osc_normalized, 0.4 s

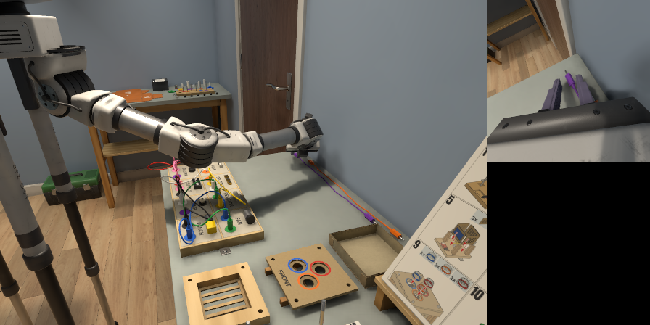R 936 86 832, 21 75 -62, 96 -28 -1, 28. Base. Camera 455 -869 1285, 25 87 -43, 96 -28 -3

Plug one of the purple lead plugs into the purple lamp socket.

[0.028, 0.037, -0.039, 0.000, 0.002, -0.016, 0.49, 0.000, 0.000, 0.000]
